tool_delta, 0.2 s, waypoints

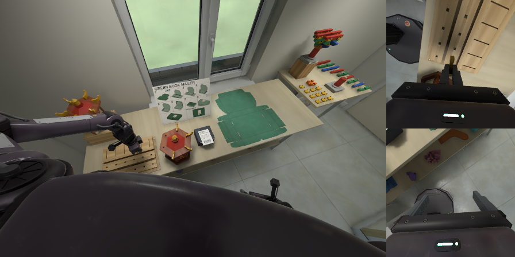R 294 685 48, 7 94 33, 97 0 -22, 110. L -317 715 290, 1 100 0, -50 0 86, 7. Base. Camera 873, 0 85 52, 100 0 0

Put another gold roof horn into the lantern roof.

R500500500500500500500 L459502486500500530493 B500500500
